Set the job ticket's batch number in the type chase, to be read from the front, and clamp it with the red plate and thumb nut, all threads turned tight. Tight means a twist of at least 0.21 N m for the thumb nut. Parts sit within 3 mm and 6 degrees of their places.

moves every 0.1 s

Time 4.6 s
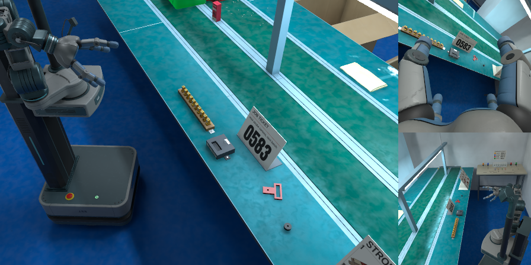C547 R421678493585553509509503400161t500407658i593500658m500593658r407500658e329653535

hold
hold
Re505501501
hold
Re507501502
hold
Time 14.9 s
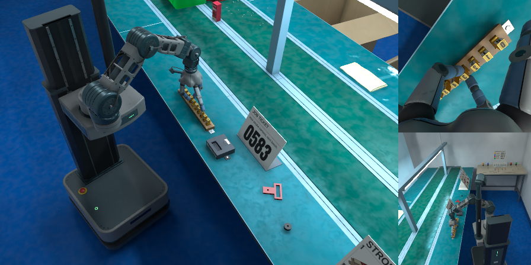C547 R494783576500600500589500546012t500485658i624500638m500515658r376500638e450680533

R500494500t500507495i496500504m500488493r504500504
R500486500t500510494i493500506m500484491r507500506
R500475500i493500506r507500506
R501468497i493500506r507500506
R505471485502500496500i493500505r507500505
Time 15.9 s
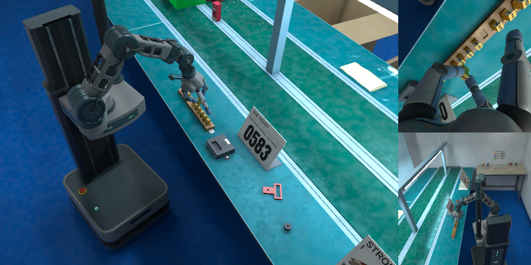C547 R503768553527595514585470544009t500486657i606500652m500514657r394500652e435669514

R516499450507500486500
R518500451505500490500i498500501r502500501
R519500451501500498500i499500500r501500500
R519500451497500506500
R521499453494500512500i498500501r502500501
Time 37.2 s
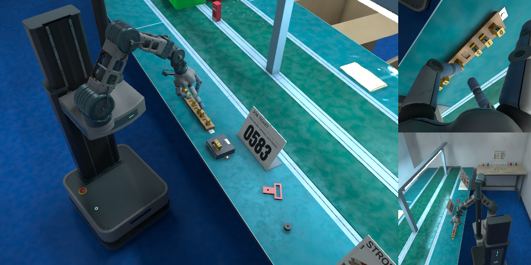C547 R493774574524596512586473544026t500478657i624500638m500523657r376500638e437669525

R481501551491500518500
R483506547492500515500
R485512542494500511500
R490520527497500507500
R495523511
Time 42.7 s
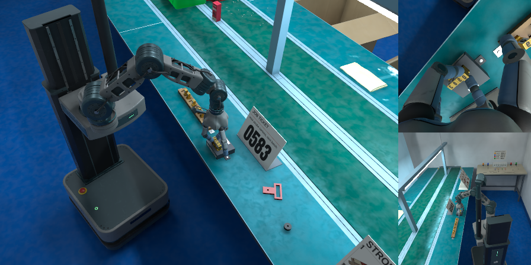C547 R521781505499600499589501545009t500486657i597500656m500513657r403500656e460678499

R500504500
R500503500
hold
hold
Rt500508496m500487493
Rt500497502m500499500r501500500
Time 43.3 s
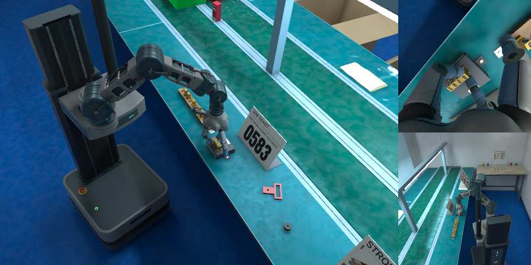C547 R521782505499600499589501545009t500485657i597500656m500513657r403500656e461678499

Rt500473507i498500501m500529508r502500500
Rt500440506i497500501m500556507r503500501
Rt500432500i497500502m500570501r503500501
Rt500450495m500557494
Rt500473493m500535492
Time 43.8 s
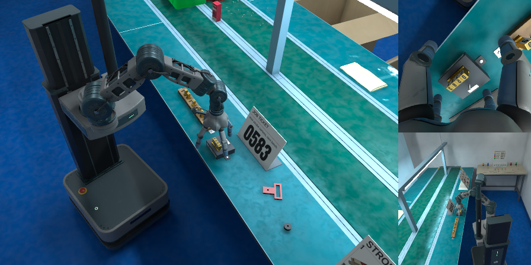C547 R521782505499600499589501545150t500414660i594500657m500583661r406500657e461678499

Rm500517495
Ri499500500
R500498500t500505499i493500500m500496499r507500500
R500488500t500512500i488500500m500489500r513500501
R500478500500500499500i489500500m500489500r512500500
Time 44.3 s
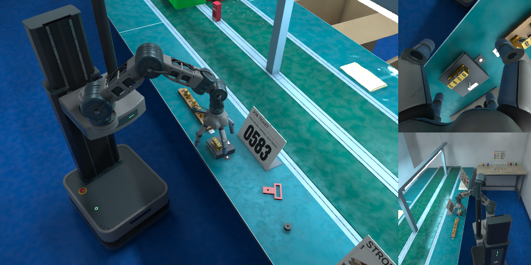C547 R521779505500600499589501545151t500415658i586500658m500586658r415500658e460677499

R499477500499501494500t500511500i489500500m500489500r511500500
R498482500498502488500t500511499i489500499m500490499r510500499
R498486500497502483500t500511500i489500500m500490500r511500500
R498488500497502481500t500511500i489500500m500489500r511500500
R498489500497502481500t500512500i489500500m500489500r512500500
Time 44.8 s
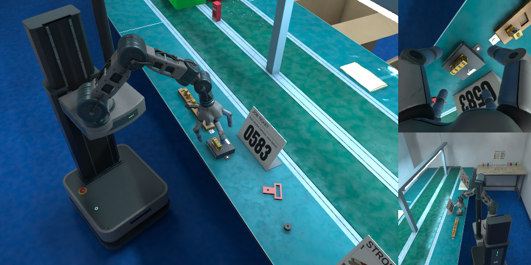C547 R521771505526597495588479543120t500432658i570500658m500571658r430500658e447669499

R498489500497502481500t500511500i489500500m500489500r511500500
R498489500497502481500t500511500i489500500m500489500r511500500
R498489501496502481500t500505500i489500500m500489500r511500500e472494505
R498489501496502481500t500505500i496500500m500496500r505500500
R498490501496502482500t500503500i495500500m500495500r505500500
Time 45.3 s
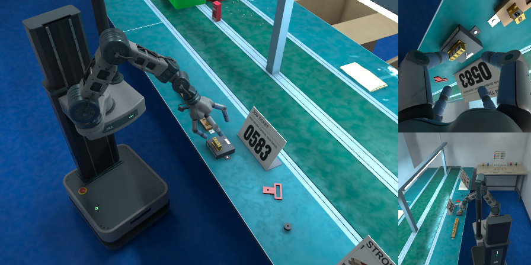C547 R521764505557581488577452542094t500444658i557500658m500557658r444500658e432665501

R499494500498501489500
Rt500506499i491500499m500491499r509500499
Rt500502499i497500499m500497499r503500499
Rt500499500i500500499m500499500r499500500
Rt500498500i502500500r497500500
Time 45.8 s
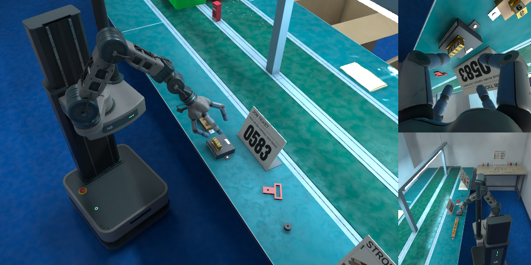C547 R521763505562577487574448542086t500447657i552500657m500552657r448500657e430664502

B505500499
B515500498
R501500499 B526500496
R501500499500500500500 B536500494
B544500493
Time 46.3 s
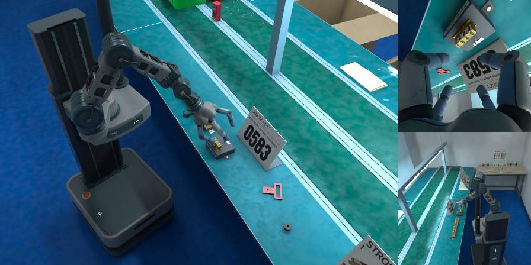C547 R529763494562577486575448541088t500447657i553500657m500553658r447500657e436664494

R501501499 B552500492
B558499491
B563499490
B565499491
B566499492
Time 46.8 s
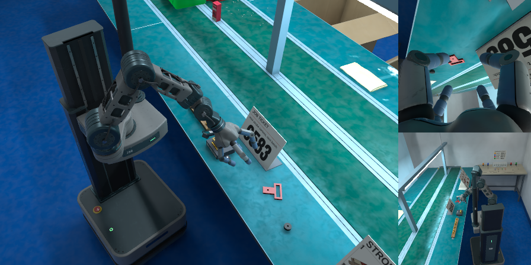C547 R549763463561577483576448538088t500447657i553500657m500553658r447500657e456664468

B566499491
B564500491
B559500492
B553500492
B546500492
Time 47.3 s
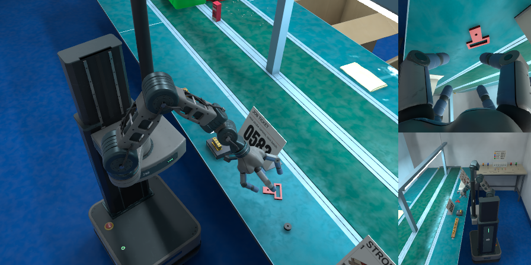C547 R568763433561577482577448536088t500447657i553500657m500553658r447500657e475664440

B538500494
B528500495
R499499501 B517500497
B507500499
hold
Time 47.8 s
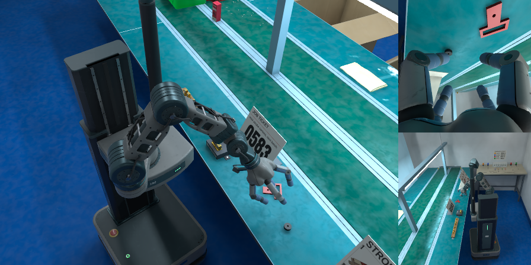C547 R574763423560577481578448535088t500447657i553500657m500553658r447500657e482664429

hold
hold
hold
R502504511502504506500
R505509522505508513500
R507512527506510516500
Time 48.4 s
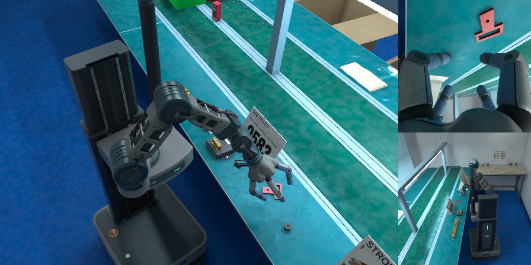C547 R574765427552583480584454529088t500447657i553500657m500553658r447500657e486665431

R506512526507510516500
R506512525507510515500
R507514524508510515500
R506518522509510515500
R504521517509510514500
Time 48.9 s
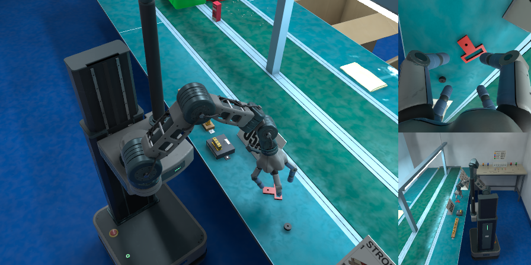C547 R577773441523596486597478507088t500447657i553500657m500553658r447500657e503671436

R504525512510510514500
R503527509510509513500
R502527504509507510500
R501524502507505507500
R500515500504503504500
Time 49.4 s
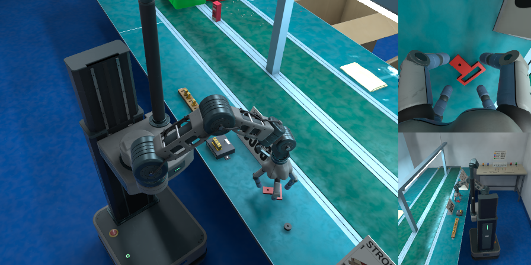C547 R577787445501600499600499490088t500447657i553500657m500553658r447500657e518682434

hold
hold
hold
hold
hold
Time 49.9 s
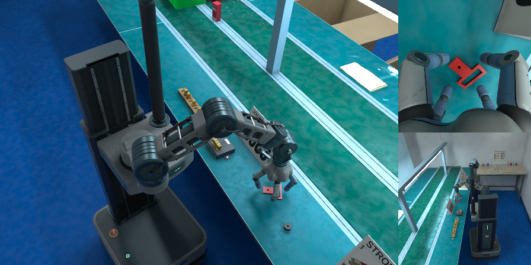C547 R577788445500600500599500489088t500447657i553500657m500553658r447500657e519682434

R500503499t500512500i488500500m500488499r512500500
R500506499m500488499
R500507500t500512500i488500500m500488500r512500500
R500504500t500512500i488500500m500488500r512500500
Rt500504500i496500500m500496500r504500500
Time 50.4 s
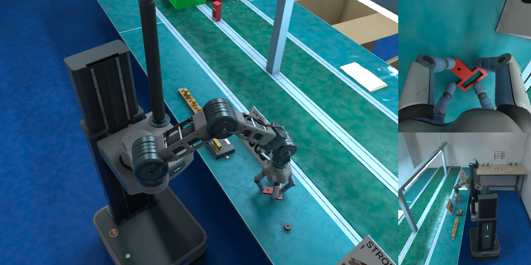C547 R577790445500600500599500489057t500463657i538500657m500539657r462500657e519684434

R500501500500501500500t500504499i493500498m500493498r507500498
R500501500t500510497i484500495m500484495r516500495
Rt500515495i476500491m500476492r524500491
Rt500515495m500477492
Ri489500496r511500496
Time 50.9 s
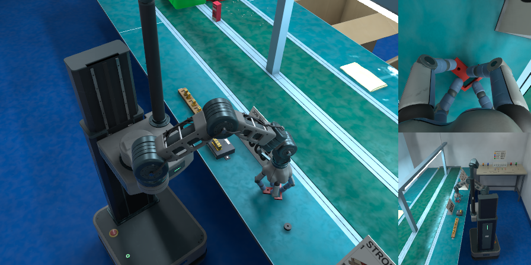C547 R577790445500600500599500489053t500465657i516500650m500537657r484500650e519684434

Ri497500499r503500499
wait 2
R500496500
R500490500500499500500
R500486500499492498500
R499485500499486496500
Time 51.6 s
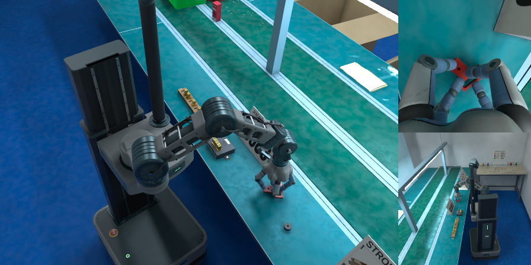C547 R577787445501600500600499493053t500465657i514500649m500537657r485500649e518682434

R499485500499483494500
R499486500498482493500
R498486501497482493500
R498486502497482493500e479491499
R497486503496482492500
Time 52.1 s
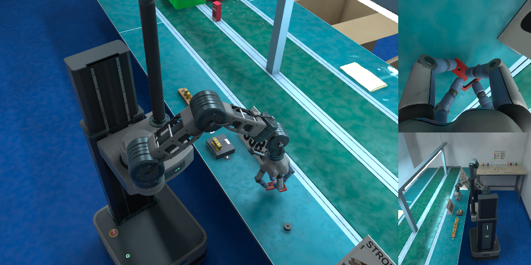C547 R577779446514599499596487526053t500465657i514500649m500537657r485500649e509676433

R496487504496483492500
R495488506496483493500
R494489506495483493500
R492491507494483493500
R491492509494483493500
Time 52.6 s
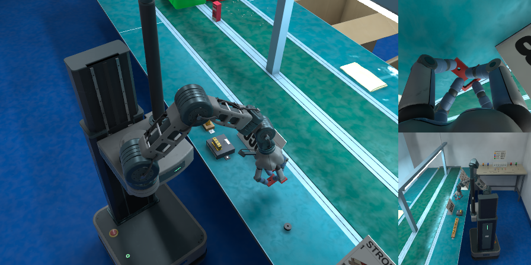C547 R575773448529596497580478556053t500465657i514500649m500537657r485500649e499670435

R491494510494483493500
R491495510494483493500
R491497510494483493500
R491498510493484492500
R490499511493484492500
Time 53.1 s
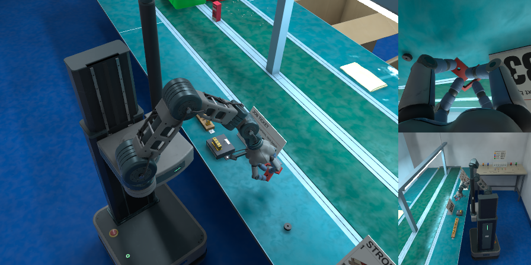C547 R570771454542591497555477580053t500465657i514500649m500537657r485500649e490666437

R490499511493484493500
R490500510492484493500
R490501511492484492500
R490500511492485492500
R490500510491485493500
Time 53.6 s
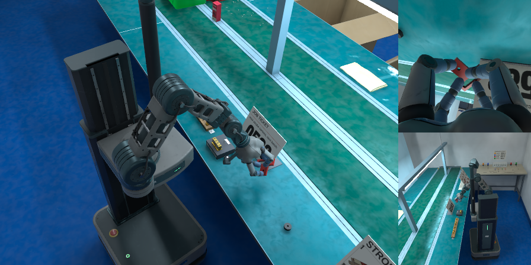C547 R565771460556583499526484595053t500465657i514500649m500537657r485500649e484665439

R490501511491485494500
R490501511491485494500
R491500511491486496500
R491500510491486498500
R491500511491486499500
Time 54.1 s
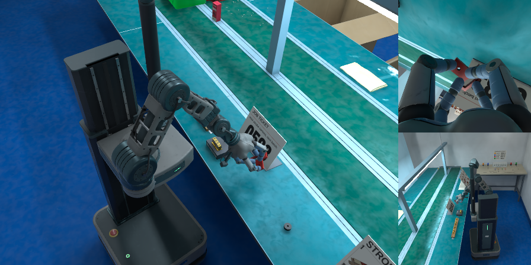C547 R560771465562578502498499600053t500465657i514500649m500537657r485500649e482664443

R491500511491485500500e502494503
R491500511491485500500e505493504
R492500510491486500500
R491500510490486500500
R490499511490485501500
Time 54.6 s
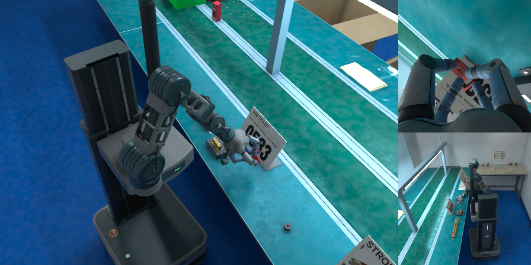C547 R556771471562578506471516594053t500465657i514500649m500537657r485500649e482661445

R491500511491485502500
R491500510491485503500
R492499510491485504500
R492500511491485505500
R492500511491485506500
